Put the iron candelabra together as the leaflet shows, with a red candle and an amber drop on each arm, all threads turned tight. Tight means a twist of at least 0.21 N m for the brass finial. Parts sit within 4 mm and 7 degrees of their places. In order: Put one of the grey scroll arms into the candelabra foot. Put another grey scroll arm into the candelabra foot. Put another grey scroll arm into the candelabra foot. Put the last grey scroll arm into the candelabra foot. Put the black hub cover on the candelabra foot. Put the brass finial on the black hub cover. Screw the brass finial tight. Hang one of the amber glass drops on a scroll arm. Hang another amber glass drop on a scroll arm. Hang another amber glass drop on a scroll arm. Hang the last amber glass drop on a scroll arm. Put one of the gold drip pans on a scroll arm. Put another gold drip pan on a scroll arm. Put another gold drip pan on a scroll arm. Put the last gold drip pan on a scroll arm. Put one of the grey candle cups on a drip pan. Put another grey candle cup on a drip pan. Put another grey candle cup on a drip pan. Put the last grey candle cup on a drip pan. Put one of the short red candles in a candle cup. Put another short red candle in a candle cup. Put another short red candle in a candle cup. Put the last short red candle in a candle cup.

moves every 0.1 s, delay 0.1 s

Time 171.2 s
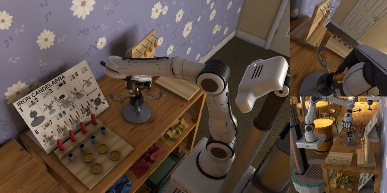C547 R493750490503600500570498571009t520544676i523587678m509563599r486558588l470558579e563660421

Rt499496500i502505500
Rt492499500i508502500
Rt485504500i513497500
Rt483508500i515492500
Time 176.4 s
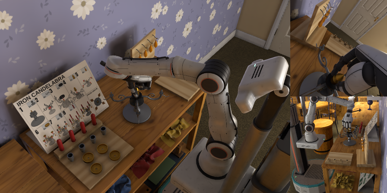C547 R493750490503600500570498571001t506550677i536581678m509563599r486558588l470558579e563660421

Rt513505498i493495497
Rt512506498i493494497
Rt511508498i494493498
Rt509509498
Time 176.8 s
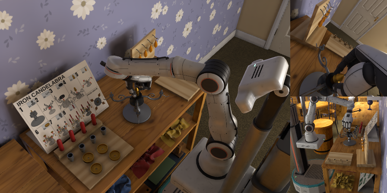C547 R493750490503600500570498571008t515545677i526586678m509563599r486558588l470558579e563660421

Rt504499500i498502500
Rt501496500i499505500
Ri501505499
Rt493498500i506502500
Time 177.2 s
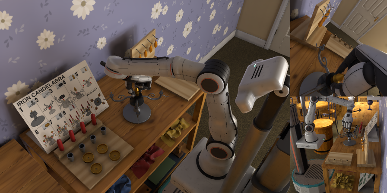C547 R493750490503600500570498571013t521542677i522589678m509563599r486558588l470558579e563660421

Rt487503499i513498500
Rt483507499i515493500
Rt488509500i512491500
Rt496509500i504492499
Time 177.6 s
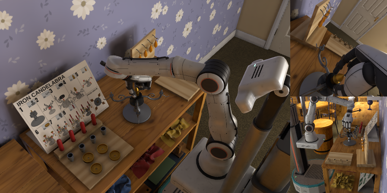C547 R493750490503600500570498571011t507543676i536589678m509563599r486558588l470558579e563660421

Rt504509500i498491499
Rt507509499i494491498
Rt508506500
Rt508505499i496495498
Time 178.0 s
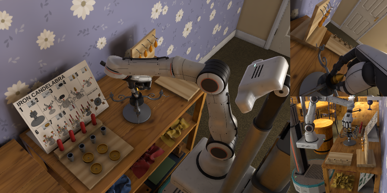C547 R493750490503600500570498571000t504552677i538580678m509563599r486558588l470558579e563660421

Rt509504499i496496498
Rt510504499i494496498
Rt511504499i493496498
Rt512505498i493496497
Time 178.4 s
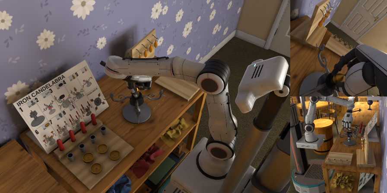C547 R493750490503600500570498571001t506550676i536582678m509563599r486558588l470558579e563660421

Rt513506498i493494497
Rt512507498i494493498
Rt511508498i496492498
Rt505499500i497500500
